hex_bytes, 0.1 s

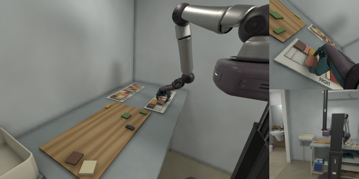R 203 369 787, -14 99 8, -87 -16 47, 26, tips 15 18 124, 15 74 125, 6 45 62, -11 42 56, -22 42 51. Base. Camera 1212, 1 35 94, 100 -2 0

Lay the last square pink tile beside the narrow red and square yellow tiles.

7F97F9823800800800E28800800800800800800800800800800800800800800800800800800
